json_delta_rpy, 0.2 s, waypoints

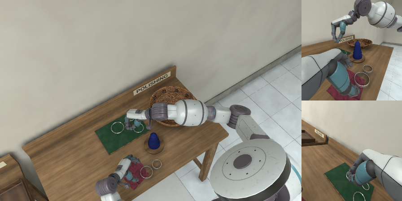R 754 30 160, 10 32 -94, 92 32 21, 0, tips 21 51 152, 30 64 155, 6 62 153. L 552 144 73, -21 -47 -86, -77 62 -16, 78, tips 22 -10 154, 30 -107 155, 6 -110 155. Base. Camera -5 421 1619, 46 -34 -82, -63 -78 -4

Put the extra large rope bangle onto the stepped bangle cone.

{"right": {"position": {"x": 0.4, "y": -0.9, "z": -0.6}, "rotation": {"roll": -0.2, "pitch": -0.2, "yaw": -0.1}, "thumb": {"thumb_x": 2.6, "thumb_y": 16.4, "thumb_z": -6.6}, "index": {"index_x": -1.2, "index_y": -11.6, "index_z": -5.5}, "middle": {"middle_x": 0.3, "middle_y": -3.7, "middle_z": -2.0}}, "left": {"position": {"x": -8.0, "y": -4.0, "z": 6.5}, "rotation": {"roll": 5.1, "pitch": -6.8, "yaw": 2.7}, "thumb": {"thumb_x": -0.4, "thumb_y": 2.0, "thumb_z": -0.1}, "index": {"index_x": 0.0, "index_y": 0.4, "index_z": 0.0}, "middle": {"middle_x": 0.0, "middle_y": 0.7, "middle_z": 0.0}}, "base": {"forward": 0.1, "left": -0.1, "turn_left": 0.0}}
